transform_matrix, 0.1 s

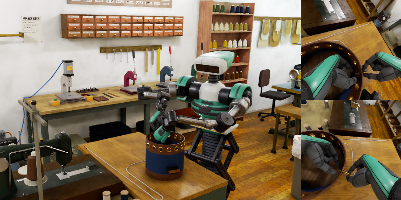R 477 -86 1037, -7 46 -88, 70 -61 -37, 0, tips 15 37 124, 16 56 125, 7 45 63, -10 43 56, -22 42 51. L 513 -43 1038, -78 -32 -53, -62 49 61, 8, tips 15 -30 125, 15 -63 126, 6 -44 74, -10 -40 66, -22 -39 59. Base. Camera 1899 1003 1708, -75 -62 -25, -64 77 2
right matrix: 0.712 0.699 -0.071 0.477 0.645 -0.610 0.460 -0.086 0.278 -0.374 -0.885 1.037; gripper: 0.000; thumb: 0.015 0.037 0.124; index: 0.016 0.056 0.125; middle: 0.007 0.045 0.063; ring: -0.010 0.043 0.056; little: -0.022 0.042 0.051
left matrix: -0.065 -0.619 -0.783 0.513 -0.809 0.492 -0.321 -0.043 0.584 0.613 -0.533 1.038; gripper: 0.008; thumb: 0.015 -0.030 0.125; index: 0.015 -0.063 0.126; middle: 0.006 -0.044 0.074; ring: -0.010 -0.040 0.066; little: -0.022 -0.039 0.059
base: 0.000 0.000 0.000

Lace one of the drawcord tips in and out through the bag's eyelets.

right matrix: 0.711 0.700 -0.069 0.484 0.645 -0.610 0.460 -0.077 0.280 -0.372 -0.885 1.038; gripper: 0.001; thumb: 0.016 0.046 0.121; index: 0.018 0.046 0.122; little: -0.021 0.041 0.051
left matrix: -0.065 -0.618 -0.783 0.509 -0.809 0.492 -0.321 -0.045 0.584 0.613 -0.532 1.035; little: -0.021 -0.039 0.059
